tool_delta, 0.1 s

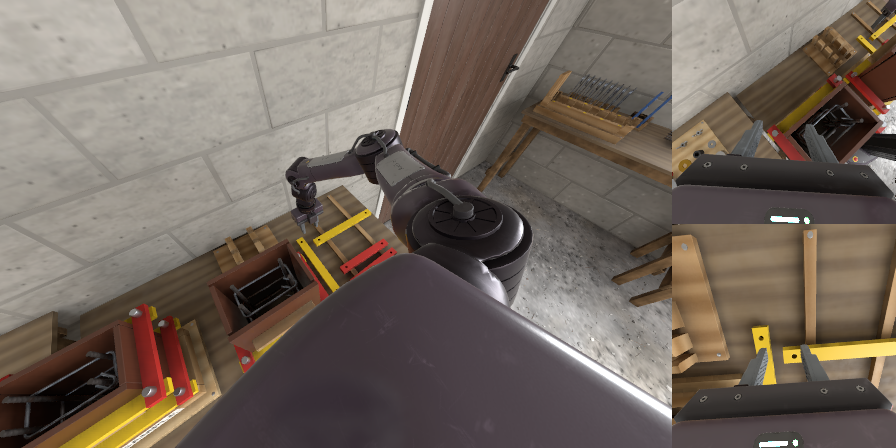R -102 731 532, 0 100 0, 81 0 58, 46. L -671 396 6, 8 87 49, 99 0 -17, 60. Base. Camera 809, 0 80 60, 100 -1 0

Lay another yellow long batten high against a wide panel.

R500500501500500500500 L501500500500500500500 B512528499
